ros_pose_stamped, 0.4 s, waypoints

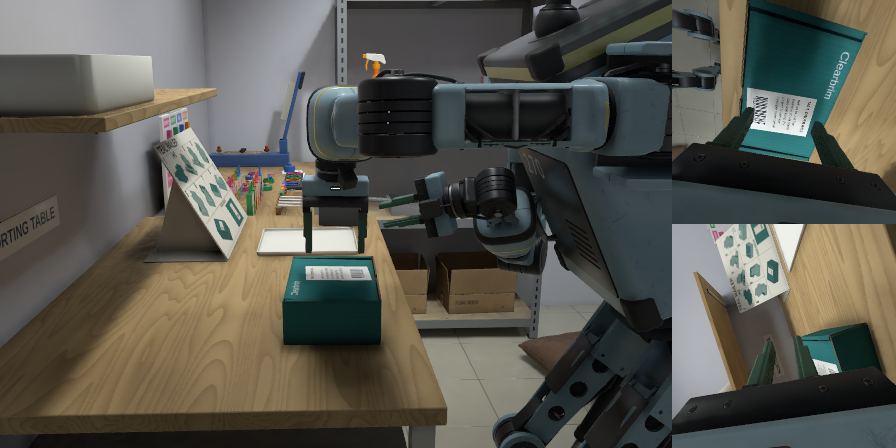R 361 -125 157, 88 -39 -27, -25 11 -96, 26. L 465 -9 129, 2 0 -100, 100 -1 2, 80. Base. Camera 476 1060 439, -1 -97 -25, -100 1 -1
right_pose: {position: {x: 0.3609, y: -0.1248, z: 0.1567}, orientation: {x: -0.435, y: 0.668, z: -0.505, w: 0.330}}
right_gripper: {position: 0.0260}
left_pose: {position: {x: 0.4645, y: -0.0091, z: 0.1289}, orientation: {x: 0.712, y: 0.702, z: 0.004, w: 0.007}}
left_gripper: {position: 0.0799}
base: {forward: 0.0000, left: 0.0000, turn_left: 0.000}

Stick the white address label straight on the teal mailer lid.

right_pose: {position: {x: 0.3609, y: -0.1245, z: 0.1563}, orientation: {x: -0.435, y: 0.668, z: -0.505, w: 0.330}}
left_pose: {position: {x: 0.4649, y: 0.0381, z: 0.1618}, orientation: {x: 0.710, y: 0.704, z: 0.012, w: 0.016}}
base: {forward: -0.0002, left: 0.0004, turn_left: 0.000}
